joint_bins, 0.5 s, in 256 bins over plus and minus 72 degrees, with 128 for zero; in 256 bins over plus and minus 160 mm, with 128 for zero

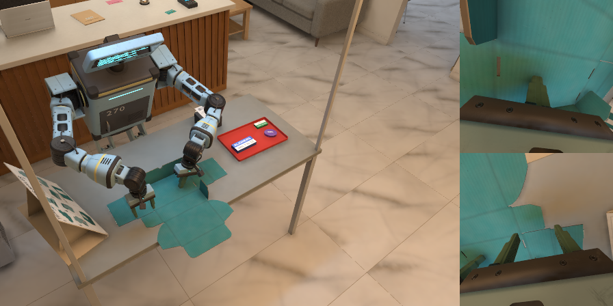R joints 113 24 -99 66 -85 78 -137, 618 -168 894, 1 5 -100, -3 -100 -5, 70. L joints 95 27 -85 85 85 -68 55, 537 57 835, 0 -35 -93, -2 -93 35, 0. Torso joints 429. Base. Camera 1581 -467 2178, -57 44 -70, 58 81 4

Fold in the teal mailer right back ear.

124 127 127 125 126 125 127 163 128 128 128 128 128 128 128 10 128 128 128 128
